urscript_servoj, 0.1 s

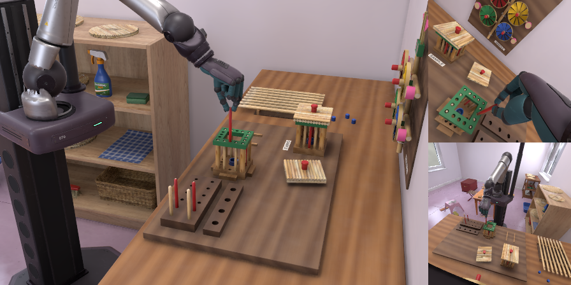R joints -61 21 -44 104 -137 -24 142, 533 241 228, 7 2 -100, 88 46 7, 0, tips 15 37 125, 16 55 126, 7 45 65, -10 42 58, -22 41 52. Torso joints 671. Base. Camera 1224 -633 684, -58 68 -45, 76 65 0
servoj([-1.0667, 0.3702, -0.7724, 1.8116, -2.3850, -0.4162, 2.4801])
rq_move(255)
set_thumb([0.015, 0.037, 0.125])
set_index([0.016, 0.055, 0.126])
set_middle([0.007, 0.045, 0.065])
set_ring([-0.010, 0.042, 0.058])
set_little([-0.022, 0.041, 0.052])
set_torso([0.671])
set_base([0.000, 0.000, 0.0000])

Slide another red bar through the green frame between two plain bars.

servoj([-1.0504, 0.3771, -0.7521, 1.8193, -2.3630, -0.4001, 2.4584])
set_thumb([0.016, 0.045, 0.122])
set_index([0.017, 0.048, 0.123])
set_ring([-0.011, 0.042, 0.058])
set_little([-0.021, 0.040, 0.053])
